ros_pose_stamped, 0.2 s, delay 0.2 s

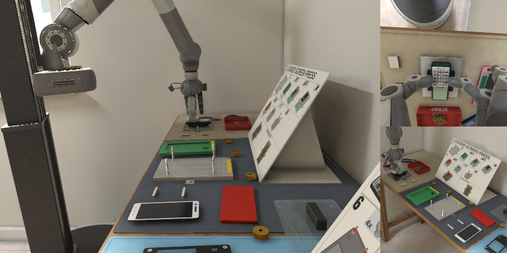R 556 -25 44, 0 2 -100, 41 91 2, 30, tips 0 -34 158, 30 111 167, 0 19 161, -30 111 167. Camera 146 -1203 326, 31 92 -25, 94 -33 -6
pose: {position: {x: 0.5564, y: -0.0254, z: 0.0439}, orientation: {x: -0.211, y: -0.977, z: -0.008, w: 0.001}}
gripper: {position: 0.0304}
thumb: {thumb_x: 0.0000, thumb_y: -0.0344, thumb_z: 0.1584}
index: {index_x: 0.0303, index_y: 0.1112, index_z: 0.1669}
middle: {middle_x: 0.0000, middle_y: 0.0193, middle_z: 0.1606}
ring: {ring_x: -0.0303, ring_y: 0.1114, ring_z: 0.1670}

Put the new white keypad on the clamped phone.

pose: {position: {x: 0.5564, y: -0.0253, z: 0.0393}, orientation: {x: -0.210, y: -0.978, z: -0.008, w: 0.002}}
gripper: {position: 0.0159}
thumb: {thumb_x: 0.0000, thumb_y: -0.0315, thumb_z: 0.1573}
index: {index_x: 0.0303, index_y: 0.1117, index_z: 0.1664}
middle: {middle_x: 0.0000, middle_y: 0.0153, middle_z: 0.1592}
ring: {ring_x: -0.0303, ring_y: 0.1111, ring_z: 0.1672}
